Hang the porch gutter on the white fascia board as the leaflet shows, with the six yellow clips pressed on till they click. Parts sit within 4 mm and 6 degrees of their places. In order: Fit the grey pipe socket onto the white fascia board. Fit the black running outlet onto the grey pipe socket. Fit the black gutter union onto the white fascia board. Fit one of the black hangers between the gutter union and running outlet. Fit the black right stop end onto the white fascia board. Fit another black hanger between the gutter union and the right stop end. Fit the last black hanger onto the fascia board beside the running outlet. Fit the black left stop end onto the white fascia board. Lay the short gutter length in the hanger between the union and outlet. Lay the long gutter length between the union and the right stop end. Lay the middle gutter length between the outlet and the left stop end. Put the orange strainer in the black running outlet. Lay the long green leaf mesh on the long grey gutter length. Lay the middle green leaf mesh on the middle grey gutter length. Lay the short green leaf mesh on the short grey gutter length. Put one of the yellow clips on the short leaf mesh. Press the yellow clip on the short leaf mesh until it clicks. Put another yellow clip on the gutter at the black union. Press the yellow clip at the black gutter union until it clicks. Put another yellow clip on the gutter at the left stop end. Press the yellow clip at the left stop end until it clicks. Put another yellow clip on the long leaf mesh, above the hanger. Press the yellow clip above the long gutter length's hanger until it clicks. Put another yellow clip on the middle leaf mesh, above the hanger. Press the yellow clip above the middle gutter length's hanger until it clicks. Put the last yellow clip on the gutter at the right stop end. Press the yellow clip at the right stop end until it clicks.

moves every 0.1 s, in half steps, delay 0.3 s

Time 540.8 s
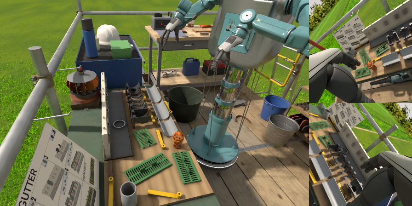C534 R527577529500600500423500437096t515488623i521606624m504606625e545564609 L584581457500600500577500563096t515512623i521394624m504394625e655540421

hold
B503502497
B511506490
B521511481
B531516471
B540520463
B548523457
B553526452
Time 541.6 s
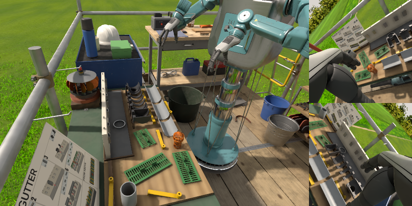C534 R524577528500600500420500440096t515488623i521606624m504606625e546564608 L578581453500600500580500560096t515512623i521394624m504394625e649540416

B556527449
B557527448
B556527449
B552526452
B547523456
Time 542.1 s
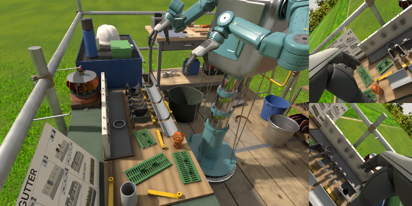C534 R509577521500600500411500455096t515488623i521606624m504606625e545564596 L548581438500600500589500545096t515512623i521394624m504394625e614540390

B540520462
B532516470
B522511479
B512506489
hold
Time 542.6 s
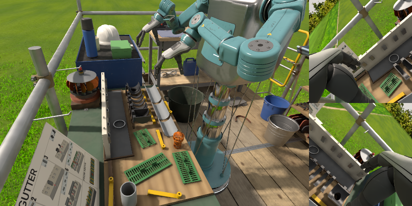C534 R494577517500600500404500471096t515488623i521606624m504606625e542564585 L518581429500600500596500529096t515512623i521394624m504394625e573540370

hold
hold
hold
hold
hold
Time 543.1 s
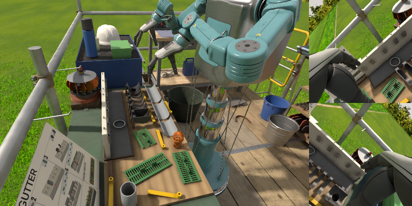C534 R491577517500600500403500474096t515488623i521606624m504606625e541564583 L513581428500600500597500526096t515512623i521394624m504394625e563540366

hold
hold
R500506500 L500506500e504518503
R500516500e499518498 L500518500e505542506
R500530500e499532498 L500530500e506562508
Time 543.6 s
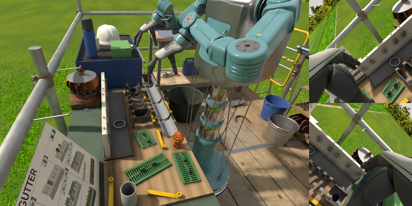C534 R491577517500600500403500474096t515488623i521606624m504606625e541564583 L513581428500600500597500526096t515512623i521394624m504394625e563540366

R500540500e499542498 L500540500e504572509
R497550499e502546499 L498550501e507578510
R500554500e503546501 L500554500e507576510
R500548500e500546500 L500546500e503568507
R500544500e498546501 L500544500500500500500e501566506
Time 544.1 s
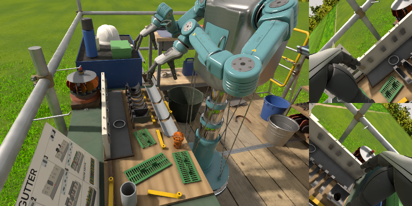C534 R491585517500600500403500474096t515488623i521606624m504606625e541569583 L513588428500600500597500526096t515512623i521394624m504394625e564552367

R500544500e496546500 L500544500e501564506
R500544500e496546500 L500544500e499564507
R500542500e495546498 L499544498e499562507
R500542500e496544500 L500544500e499562507
R500542500e496544500 L500542500e499562507
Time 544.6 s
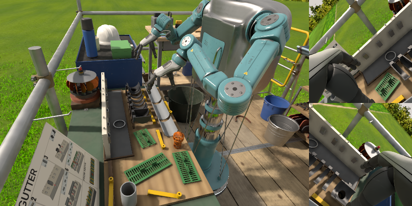C534 R491598517500600500403500474096t515488623i521606624m504606625e541582583 L513601428500600500597500526096t515512623i521394624m504394625e565571369

R498544501e496544500 L500544500e499562507
R498544501e495546498 L500544500e500564509
R497546499501500497500e495548498 L500544500e498566510
R497548499e494546496 L500542500e499564512
R495550498501500497500e495544498 L500540500e499564512
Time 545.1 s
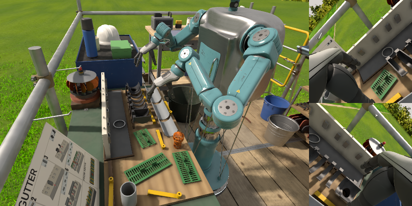C534 R491609517500600500403500474096t515488623i521606624m504606625e540594583 L513613428500600500597500526096t515512623i521394624m504394625e565587371

R497544499501500497500e492542497 L500532500e496564515
R497530499e488536497 L501524502e493558517
R500514500e492520497 Le497540517
R500504500 L500502500
hold
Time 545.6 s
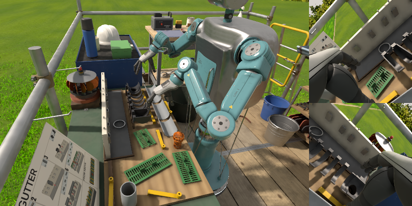C534 R490621517502600501403503474096t515488623i521606624m504606625e538606582 L513623428500600500597500526096t515512623i521394624m504394625e565605374

hold
hold
hold
R485486511498492505500 L492504469t500496501i500504501m500504500
R468478522495484513500 L480506434t500490501i500510501m500510500
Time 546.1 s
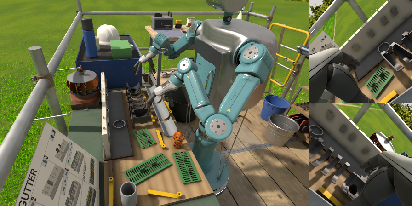C534 R490622517502600501403503474096t515488623i521606624m504606625e537609582 L513623428500600500597500526096t515512623i521394624m504394625e564610376

R449506533492476520500 L473508406t500490501i500512501m500512500
R437544541489474523500 L471508397t500488500i500512500m500512500
R439562544489474523500 L468508391t500495501i500502500m500502500
R446562539491476522500 L466510390t500477500i500513501m500507500
R457552531493482517500 L465510388t500497500i500503500m500504500
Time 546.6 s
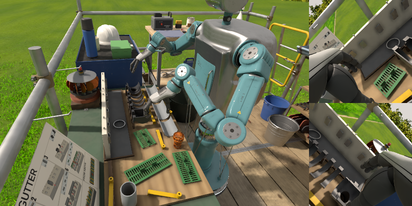C534 R482622522493600496408492462096t515488623i521606624m504606625e542605588 L509625414501600500597499526082t515502624i521406626m504405625e571606368

R471540523494488512500 L466512388t500489500i500508500m500505500
R484522512496494506500 L467512389499502503500t500507499i500497499m500501500
L467512389
L467512389
L466512390
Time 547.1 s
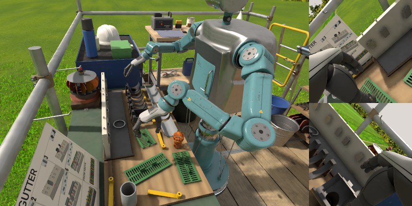C534 R470635530479597487418475448096t515488623i521606624m504606625e554602595 L499627384501600500597499526059t515488625i521416626m504412625e584597356

L466514392
L469516393
L471520401
L474522413
L482526440
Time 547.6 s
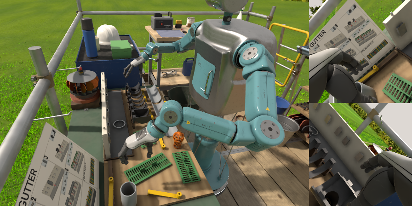C534 R470635530479597486418475448096t515488623i521606624m504606625e555602595 L490631355500600500597500525067t515494624i521413625m504412625e586592353

L489526468
L496518486
hold
hold
hold
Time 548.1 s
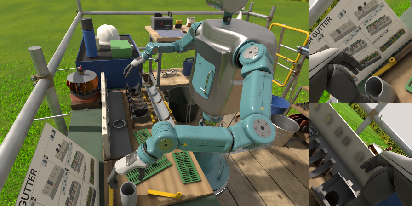C534 R470635530479597486418475448096t515488623i521606624m504606625e555602595 L485637338500600500597500525067t515494624i521413625m504412625e580592354

Rm500499500
Ri498500500m500485500
Ri496500500m500453485
Ri495500500m501445465
Rm502459453
Ri498500500m502483465
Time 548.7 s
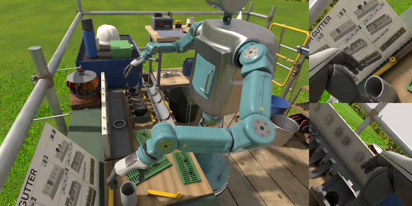C534 R470635530479597486418475448096t515488623i520606624m504596625e555602595 L485637338500600500597500525067t515494624i521413625m504412625e580593354

Rm501495483
hold
hold
Rm500500499 L501514502499500498500
L501528502
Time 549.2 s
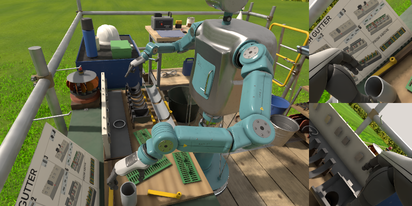C534 R470635530479597486418475448072t515488623i516605624m506544576e555602595 L485637338500600500597500525067t515494624i521413625m504412625e580593354

L499538503
L500540500
L500536500
L500532500
L500526500
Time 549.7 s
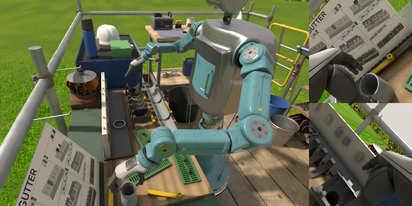C534 R470635530479597486418475448072t515488623i516606624m506544574e555602595 L485643339501600500597500525067t515494624i521413625m504412625e580594355

L500522500
L500512500
hold
hold
L500500500t500496500i500503500m500503500
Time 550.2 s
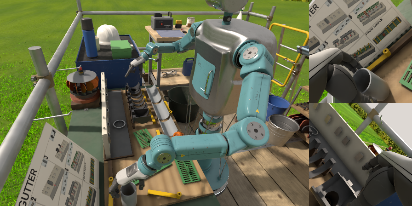C534 R470635530479597486418475448072t515488623i516606624m506544574e555602595 L485650338500600500597500525067t515494624i521413625m504412625e580597357

L500502500t500494500i500505500m500505500
Li500505500m500505500
Lt500495500i500505500m500505500
Lt500496500i500505500m500505500
Lt500496500i500505500m500505500
Lt500501500i500501500m500505500
Lt500497500i500502500m500501500
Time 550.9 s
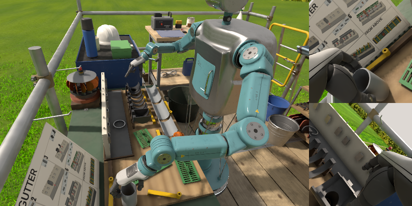C534 R470635530479597486418475448072t515488623i516606624m506544574e555602595 L485650338500600500597500525056t515488624i521418625m504418625e580597357

Lt500490499i500505499m500502499
Lt501483498i500509499m500503499
Lt501483498i500509499m500504499
Lt501483498i499511499m500506499
Lm500507499
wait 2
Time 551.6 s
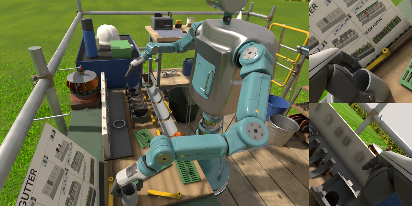C534 R470635530479597486418475448072t515488623i516606624m506544574e555602595 L485651338500600500597500525049t515485624i521421625m504421625e580597357

L500478500
L501454506500502500500e504478485
L502444541500510500500
L506448579500518500500
L507458603500522500500
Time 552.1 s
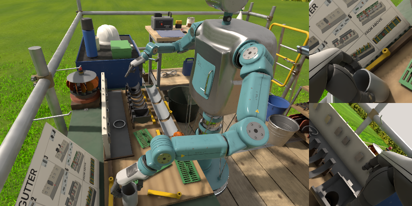C534 R470635530479597486418475448072t515488623i516606624m506544574e555602595 L486649339501600500597499525049t515485624i521422625m504421625e580597357

L503464609500522500500
L499470614502522499500
L495474615502524499500
L490476613502524499500
L484478612500522500500
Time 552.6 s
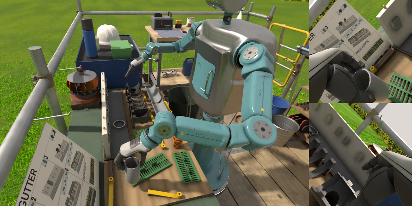C534 R470635530479597486418475448072t515488623i516606624m506544574e555602595 L487637358500600499599500510049t515485624i521422625m504421625e582594355

L480480611500522500500
L475480611502522499500
L468482610502524499500
L461486609500524500500
L456490607501522502500
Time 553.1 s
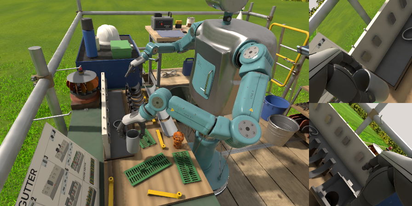C534 R470635530479597486418475448072t515488623i516606624m506544574e555602595 L484630388500600499599500490049t515485624i521422625m504421625e573598360

L452494605501522502500
L447500603500522500500
L443506600500522500500
L441518595500522500500
L444530587501522502500
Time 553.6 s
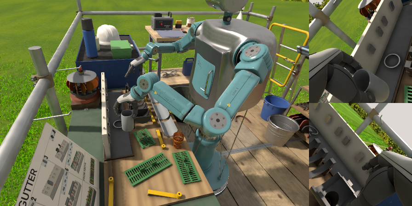C534 R470635530479597486418475448072t515488623i516606624m506544574e555602595 L473627417500600499595500469049t515485624i521422625m504421625e556599374

L460548561501518502500
L478562533501512502500
L492556511503506501500e500510513
L498540501
L499520498
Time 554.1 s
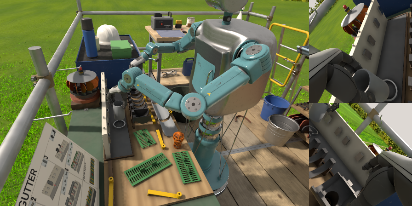C534 R470635530479597486418475448072t515488623i516606624m506544574e555602595 L459634441500600499587499451049t515485624i521422625m504421625e541598393

hold
L500500500
L502500499498500501500t500484498
hold
L499500498
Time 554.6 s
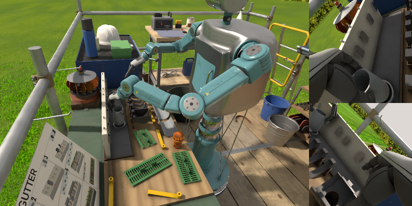C534 R470635530479597486418475448072t515488623i516606624m506544574e555602595 L458643442500600500586500449049t515485624i521422625m504421625e542599395

L497502499
L498504501
L498508501501500497500
L500510500
L500510500500500500500
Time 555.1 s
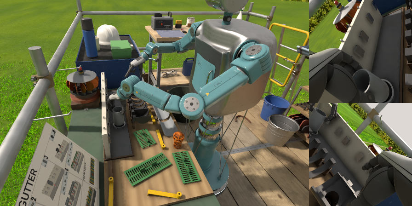C534 R470635530479597486418475448072t515488623i516606624m506544574e555602595 L458643442500600499586500449049t515486624i521422625m504421625e542599395

L501512502
L500512500
L500510500
L500510500
L500512500
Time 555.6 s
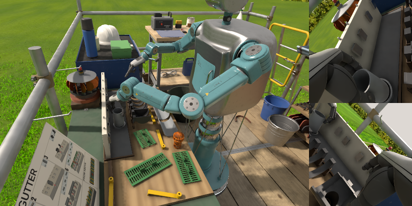C534 R470635530479597486418475448072t515488623i516606624m506544574e555602595 L458646442501600500586499449049t515486624i521422625m504421625e542600396

L500512500
L500512500
L500508500
hold
hold
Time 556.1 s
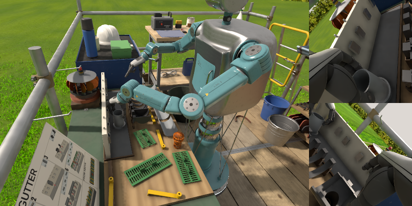C534 R470635530479597486418475448072t515488623i516606624m506544574e555602595 L458649442501600500586499449049t515486624i521422625m504421625e542601397

R499510480503510496500 Lt500489499i500507499m501504499
R501520464506518493500 L500502500t500497500i500502500m500501500
R501526469504518494500 Lt500501500i500499500m500499500
R500530487503512496500 L502500499t500501500i500498500m500498500
R499522498 Lt500501500i500498500m500498500
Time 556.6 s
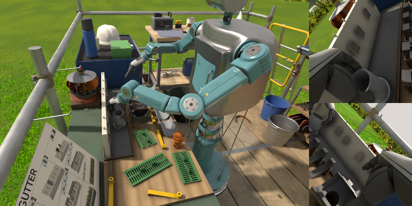C534 R470636529480597487417476450072t515488623i516606624m506544574e554604594 L458649442500600500586500449049t515486624i521422625m504422625e542601397

R499508498502502499500 L499496498t500502500i500497500m500497500
L499478498t500505500i500494500m500494500
L506458499500502500500i500495500m500495500
L539454499503510505500t500503500m500497500
L576460497506520508500t500501500
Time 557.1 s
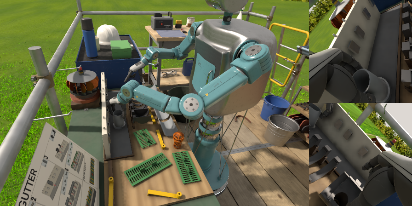C534 R470642525482598492412480458072t515488623i516606624m506544574e553611587 L458649442501600500586499449055t515488625i521419625m504419625e542601397

L597472485509526509500
L602478476510530511500
L603486469510530511500
L602490463511530508500
L601494461510530506500
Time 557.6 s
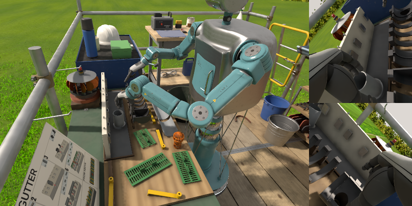C534 R470642525482598492412480458072t515488623i516606624m506544574e553611587 L471639441495600503579506439063t515493625i521414625m504414625e551604385

L598496460512528507500
L589498464512526506500
L578500469509522505500
L560500478508518503500
L546500485505514502500
